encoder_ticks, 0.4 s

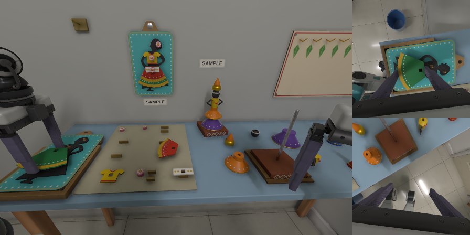R joints 118 26 -92 90 -64 100 -114, 440 -95 95, 0 0 -100, 0 -100 0, 128. L joints 58 133 -49 114 -65 95 118, 178 552 53, 0 1 -100, 78 62 1, 90. Torso joints 118. Base. Head 36 26. Camera 144 54 334, 73 53 -44, 59 -81 0
3393,2339,998,3072,1316,3183,753,128,2709,3560,1486,3340,1314,3131,3389,90,118,0,0,2048,2457,2343

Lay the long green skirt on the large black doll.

3393,2339,998,3072,1316,3183,753,128,2720,3560,1460,3344,1311,3113,3378,87,118,0,0,2048,2457,2344
